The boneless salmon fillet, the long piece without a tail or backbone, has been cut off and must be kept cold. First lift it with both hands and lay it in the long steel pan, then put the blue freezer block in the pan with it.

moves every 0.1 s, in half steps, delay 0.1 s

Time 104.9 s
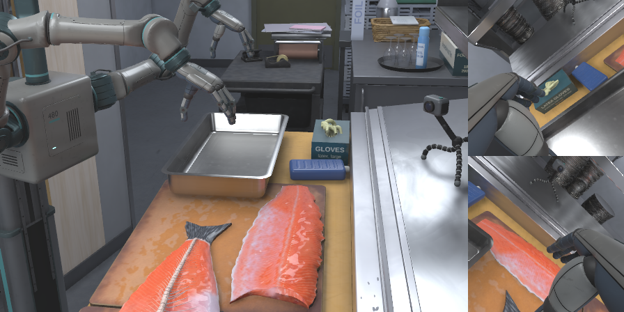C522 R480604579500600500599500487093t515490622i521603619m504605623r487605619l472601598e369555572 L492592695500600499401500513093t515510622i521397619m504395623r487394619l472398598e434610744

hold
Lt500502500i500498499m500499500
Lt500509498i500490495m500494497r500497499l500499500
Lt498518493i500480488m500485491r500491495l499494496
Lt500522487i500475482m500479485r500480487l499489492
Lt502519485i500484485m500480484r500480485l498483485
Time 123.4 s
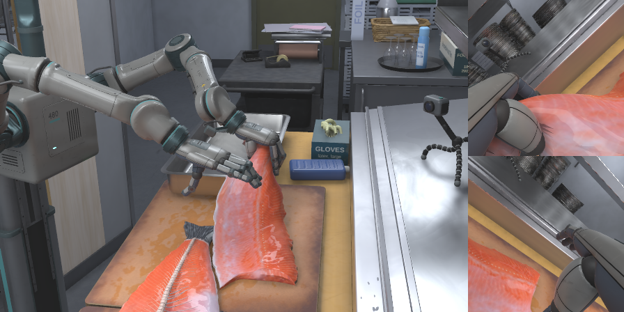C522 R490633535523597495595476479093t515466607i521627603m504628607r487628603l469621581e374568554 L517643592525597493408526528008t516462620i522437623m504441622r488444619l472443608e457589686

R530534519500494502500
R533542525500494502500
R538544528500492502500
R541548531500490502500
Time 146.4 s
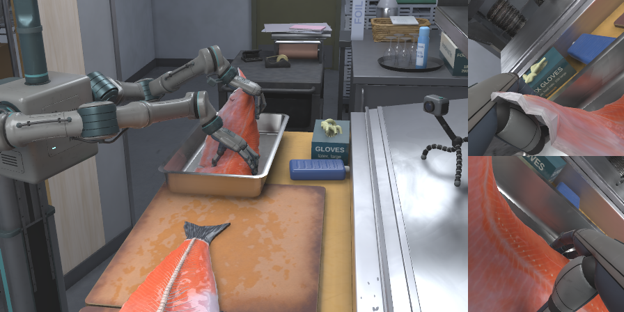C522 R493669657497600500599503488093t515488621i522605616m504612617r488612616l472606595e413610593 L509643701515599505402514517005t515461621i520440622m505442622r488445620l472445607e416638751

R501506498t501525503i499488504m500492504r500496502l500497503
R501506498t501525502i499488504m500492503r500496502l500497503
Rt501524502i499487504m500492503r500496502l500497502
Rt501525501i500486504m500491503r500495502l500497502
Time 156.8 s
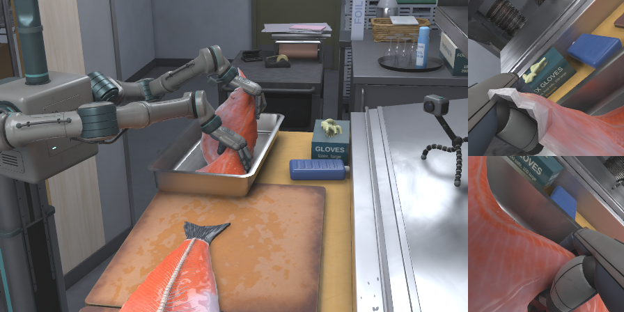C522 R493668657500600500599500488014t516536618i520563622m505566621r488593621l472588605e412610592 L509643701515599504402514517005t514461621i520440622m505442622r488445620l472445607e416638751

hold
hold
hold
hold
hold
hold
hold
hold
hold
hold
hold
hold
hold
hold
hold
hold
hold
hold
hold
Rm500495499
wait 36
R507506496 L503498497
R516506492 L505498497
R522506488i500486496 L507498496
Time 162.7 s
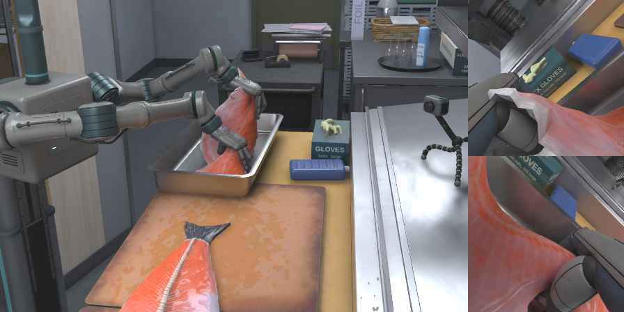C522 R494668657500600500599500488013t516536618i520562622m505564621r488593621l472588605e413611592 L509643701515599504402514517005t514461621i520440622m505442622r488445620l472445607e416637751

R524506488m500496499l500498501 L509498496
R524506488 L509498496
R520504491
R513498493l500498500 L504498499
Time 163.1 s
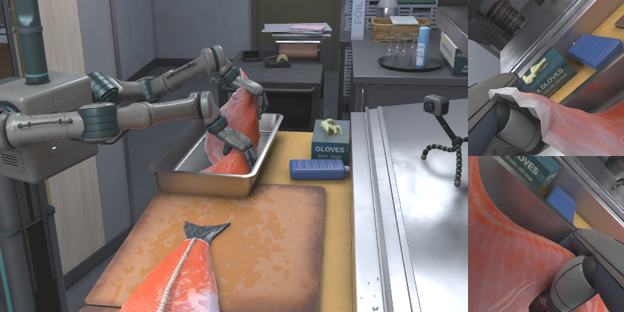C522 R498668655500600501599500488012t516536618i521562622m505564621r488592621l472586605e413612594 L511643700515599504402514517005t514461621i520440622m505442622r488445620l472445607e417636751

R509488494500502500500 L504496499
R505474495500500498500t502519493l500499500
R501458496500500498500l500504499 L498492499
R497442497499500496500i499485496m500493498l500505499e499482494 L492488500
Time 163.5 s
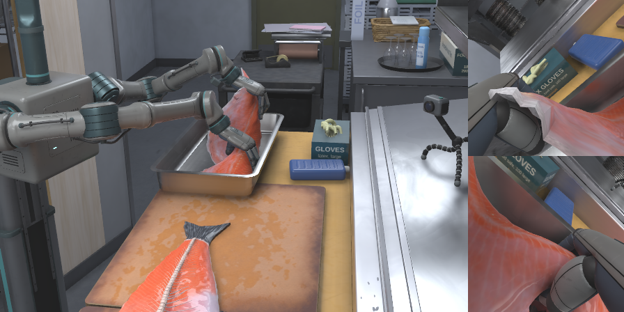C522 R499666654501600500599499488014t516536618i521563622m505566622r488591621l472586605e412609594 L512643701514599505402513517005t514461621i520440622m505442622r488445620l472445607e418636751

R494432500499500494500 L490486500
R492426502500500494500l499500500 L489476505500498500500
R492414500500500494500t503519492i500482495l500499500 L486462510
R487410499499500494500 L480450511502498500500
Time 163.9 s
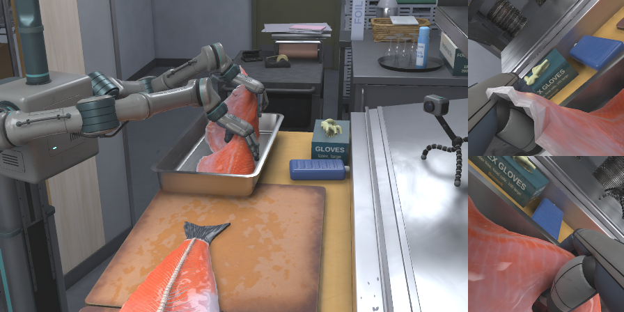C522 R499654654505600500599495488015t515536618i520565623m505568623r488593621l472589604e411603591 L510639702515599505402514516005t514461621i520440622m505442622r488445620l472445607e418635751

R484414500499502494500l500501500e493468496 L476444512502496500500
R482422500499502494500l500504499e492474494 L478450510
R483432498499502496500l500503499e491470496 L484462508502498501500
R485442498499502496500l500499500 L491474506
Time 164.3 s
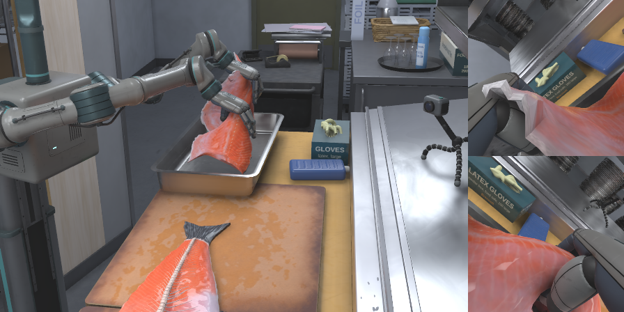C522 R496638654510599499599490487015t515536618i521565623m505568623r488593621l472591603e409596590 L506629704515599505402514515005t514461621i520440622m505442622r488445620l472445607e419633751

R487448497500504498500l500499500 L495482503
R489456499500502498500l500501500 L494490501m500508497
R489464499l500503499 L494492501
R491478498l500503499
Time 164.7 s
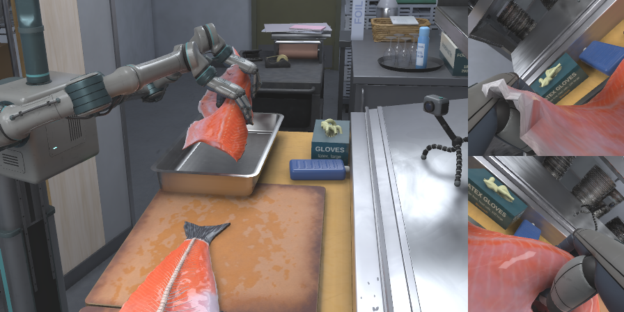C522 R494629654512599499598488486015t515536618i521565623m505567623r488593621l472592603e408591589 L505626705514599506402513515005t514461621i520440622m504442622r488445620l472445607e419633751

R496488499l499500500 L496496499r500503500l500501500
Rl500499500
hold
Rl500501499
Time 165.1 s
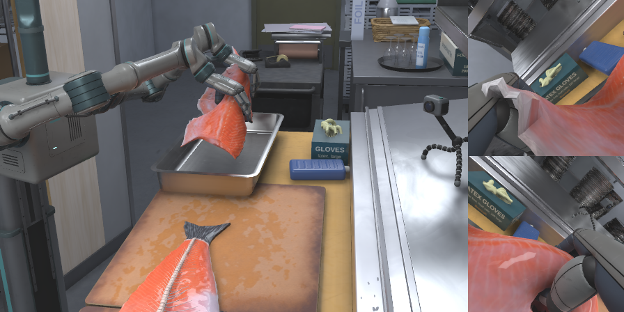C522 R494628654512599498598488486015t516536618i521565623m505568623r488593621l472592603e408591589 L505626705514599506402513515005t515461621i520440622m504442623r487445620l472445607e419633751

Rl500509496
R494490500l499510495
R494490500
R494490500l500502499
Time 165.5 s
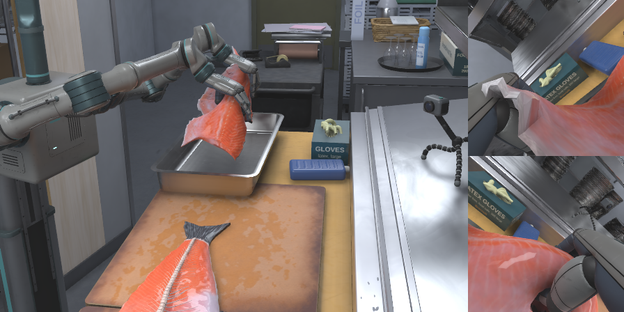C522 R494628654512599498598488486015t516536618i521565623m505568623r488593621l472601599e408591589 L505626705514599506402513515005t515461621i520440622m504442623r487446620l472445607e419633751

Rl500499501
hold
hold
R490506500500502500500l500499501 L490512500
R484524502500504498500e501508489 L482532500
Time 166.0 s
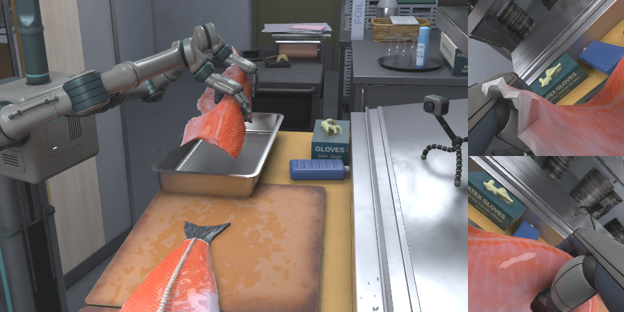C522 R493628654512599498598488485015t516536618i521565623m505568623r488593621l472601599e408591589 L505627705515599506402513515005t515461621i520440622m504442623r487446620l472445607e418634751

R476542504499504496500l500499501e503510487 L475550500501500498500
R474552504499504494500l500499501e503510487 L471562501501502498500
R474562504499504494500e504512491 L471572501
R474570504499504494500l500499501e505514497 L473576500
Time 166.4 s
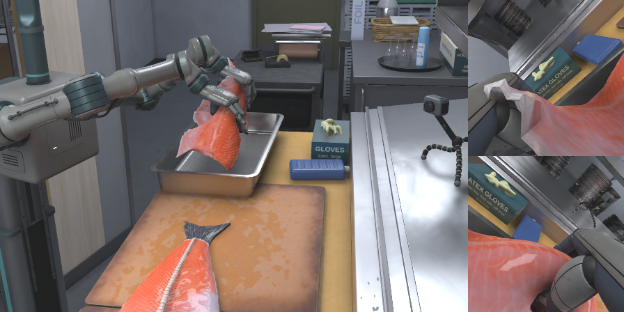C522 R489639655516599497597484482015t516536618i521565623m505568623r488593621l472599600e408594586 L500639705516599506402515515005t515461621i520440622m504442623r487446621l472445607e409645751

R480574503499504496500m500491497e507520502 L482580500500500498500
R490572500l500499501e510526506 L490578500
R494562501 L494568500e464536486
R496550499l500499501 L496558499
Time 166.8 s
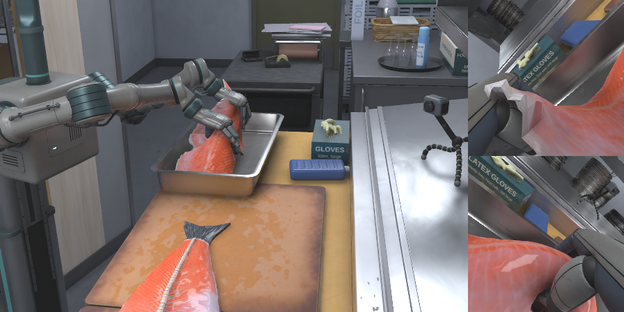C522 R486657655519598496596481480015t516536618i521565623m505567623r488593621l472598600e410599586 L497657706517598506402516516005t515461621i520440622m504442623r487446621l472445607e399655748

R496536499 L498542499
R496524501l500499501 L498530499
R499508502 L498516499i500520493
Rl500499501 L498506499500500502500
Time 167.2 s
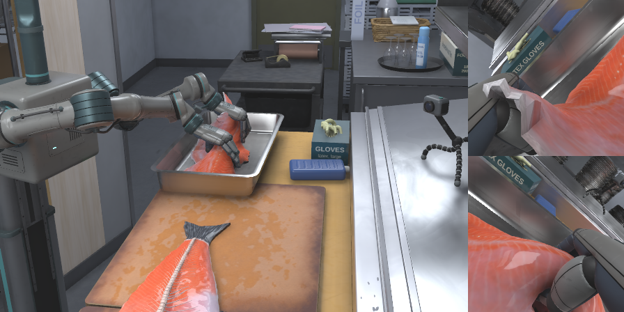C522 R486665655519598497596481480015t515536618i521565623m505567623r488593621l472597601e411602587 L497666705517598506403516516005t514461621i520440622m504442623r487445621l472445607e395657747

Lm500508496
Rl500499501 Lt505471485m500509496r500504499l501501500
R498502500498500500500t503518493i500483495m499492497 L498506499t505471486r500503499l500501500
Rt501501503i500500499m499507500r500507498l500505497 Lt502489497i496505498m500494501r499489502l497488501
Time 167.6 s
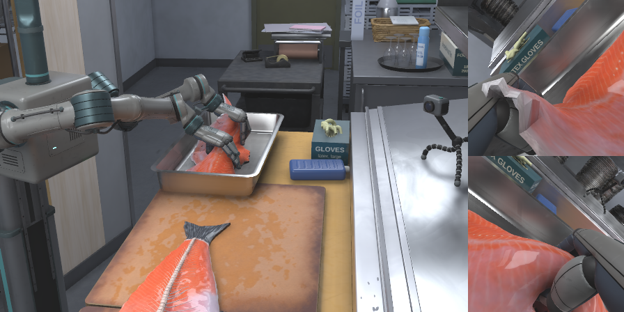C522 R486666655519598497596481480015t515536618i521565623m505567623r488593621l472596602e411602587 L497666706517598506403516516004t515461621i526441622m504442623r487446621l472446607e395657747

R497496503t500466507i500530497m499534497r500516495l499513492 L500502498502500501500t500525504i497477501m500466502r499467502l496464497
Rt499442498i500550488m500545493r500527489l500516489 Lt499551499i499453494m500449496r498450497l499453490
Rt500449492i500540487m500542488l499515488 Lt499556494i499457493m500457495r501453492l502462488
Rt504459484i500526487m500528489r500514493 Lt502546487i496468489r502471492
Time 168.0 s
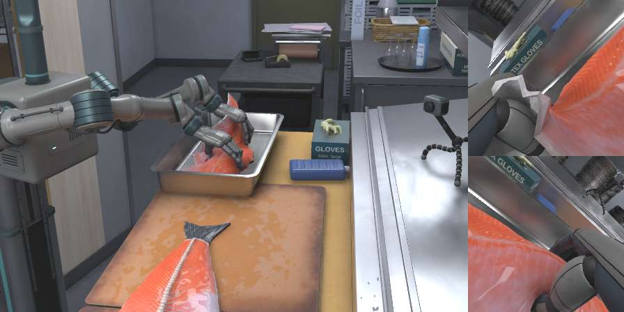C522 R486665655520598496596480481093t514496624i521604617m504604620r488613614l472609593e411601587 L497666705517598506403516516072t514493625i524408622m504404623r485407622l469407603e395657747

Rt500482489m500512494 Lt503526487i496482491m500490497l503493495
Rt500496496i500504497m500502498l500502498 L500500500500500500500t503505497i498494497r501496498l501496497
Rt499503502m500498501l500501499 Lt502495502i501500501l501496497
Rt500504503i500499501 Lt503494503i501504503
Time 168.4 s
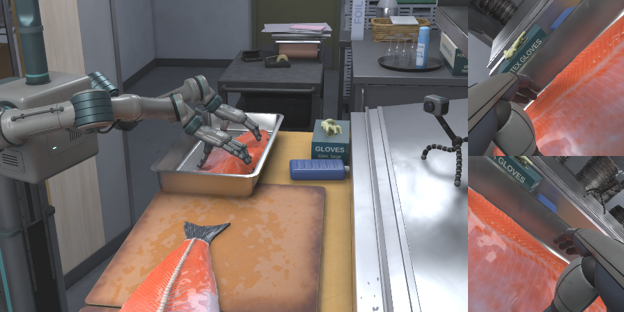C522 R486666655519598496596481481093t515470611i521621608m504622612r488622609l471616587e411602587 L497667705517598507403516516093t513523615i520385612m504388619r487387615l472394595e395657747

Lt501496502
Lt500498501l500499499
R500498500 L499498502
R494488501 L494488501501500504500
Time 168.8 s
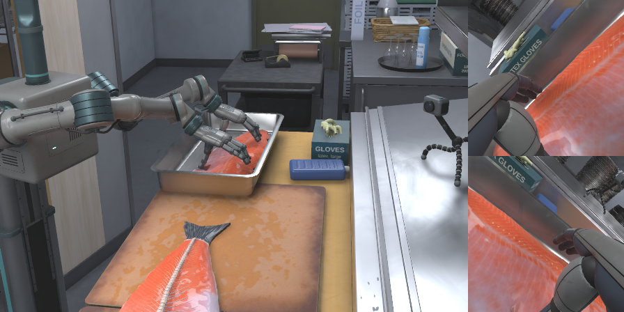C522 R486666655519598496596481481093t515473614i521620608m504621612r488622609l471616587e411601587 L497667705517598507403516516093t515518618i521389615m504387619r487387615l472391593e395657747

R486476503 L486476503502498508500
R479462505e494480491 L480462503501498512500e519482510
R470450505e491476488 L474450504502498516500e526474512
R470436505e489468490 L474434504502500516500
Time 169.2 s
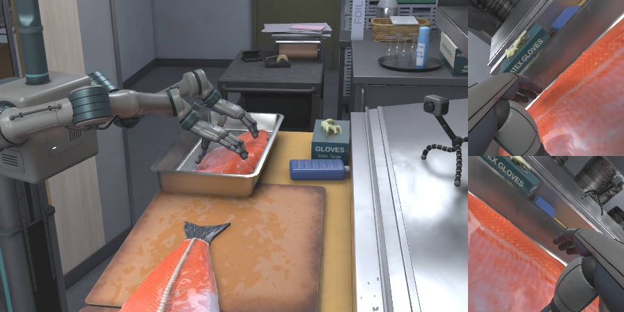C522 R482659656519598496596481481093t515473614i521620608m504621612r488622609l471616587e409597586 L493661706510599507402509515093t515517618i521389615m504387619r487387615l472391593e399653749

R474422504e485460491 L478420503501500514500
R483412498e483460490 L490410500502502510500
R491412488500500502500e482464484 L506406492501506504500
R493430465501502504500e482472468 L529424476500518500500
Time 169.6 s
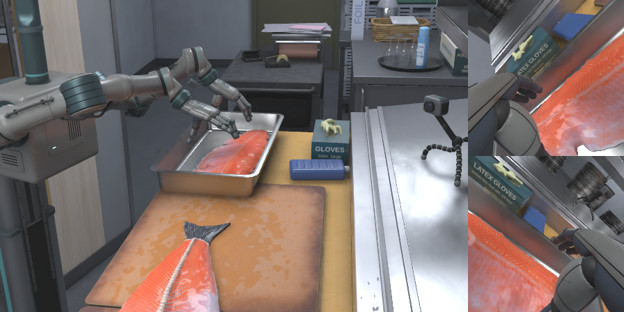C522 R477642656519598496596481481093t515473614i521620608m504621612r488622609l471616587e406589583 L489643707502600509401500516093t515517618i521389615m504387619r487387615l472391593e409641752

R491450440501504506500e479478450 L547450464502528500500
R487470425501504506500e476486438 L550474461502532500500
R483482418502504508500e472494431 L548488463500530500500
R482488410502504508500e470500429 L544494468500526500500
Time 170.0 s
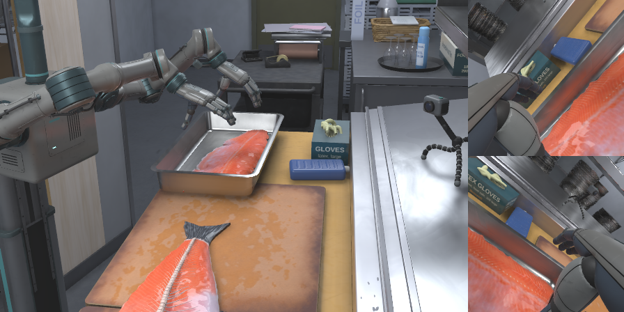C522 R475632643515599497596484478093t515473614i521620608m504621612r488622609l471616587e400585570 L499633699504600509407500536093t515517618i521389615m504387619r487387615l472391593e420631751

R483490407502504508500e464500429 L540496471500526500500
R483490416502504508500e466504438 L543498467500528498500
R485490425500504506500e468506446 L548498461500532498500
R488492435500504506500e470506456 L549498459501534498500
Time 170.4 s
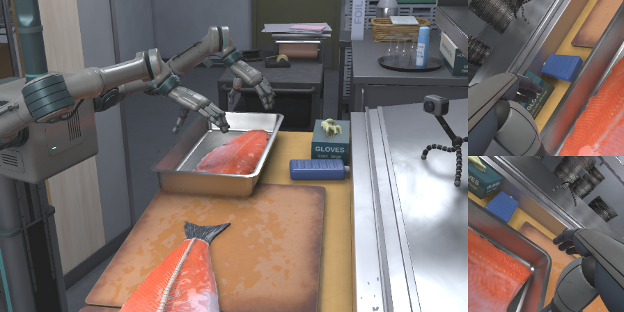C522 R471629623510599498596490475093t515473614i521620608m504621612r488622609l471616587e392586555 L508631692506599508417500555093t515517618i521389615m504387619r487387615l472391593e427622749

R489494439501504506500 L551498458501534496500
R490494443501502504500 L549500457501534496500
R488494445501502504500 L548500455502534493500
R489492447e473510468 L547502455502534493500
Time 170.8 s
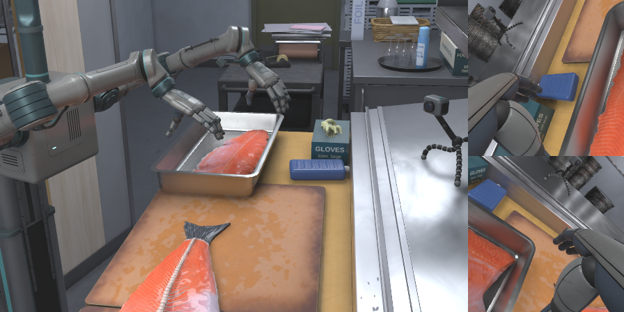C522 R468628610507600499596493473093t515473614i521620608m504621612r488622609l471616587e385587547 L520631682510599508434501575093t515517618i521389615m504387619r487387615l472391593e435609743

R490494451e477512473 L543504456502534493500
R491496455499500502500e475510475 L542504454502534491500
R492496459e478508479 L540504455501534489500
R495496470500502502500e484506484 L538506455501534489500
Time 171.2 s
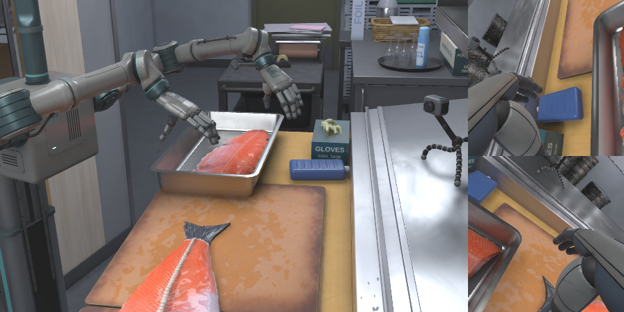C522 R466627599506600498596494472093t515473614i521620608m504621612r488622609l471616587e380590541 L530631672518598507456502590093t515517618i521389615m504387619r487387615l472391593e442601734

R497496478 L538508455503534489500
R496496474500500500500 L540508455503534489500
R494496467 L540512455501532489500
R491496457 L545528456501530489500
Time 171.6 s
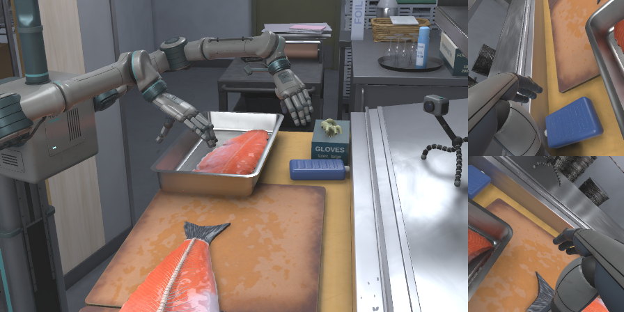C522 R464626593505600498596495472093t515473614i521620608m504621612r488622609l471616587e376591537 L539632662527596503481502598093t515517618i521389615m504387619r487387615l472391593e450598722

R489496457 L548544459502526491500
R493496471 L543556473503518495500
R499498488e494510493 L534560487
L524550496
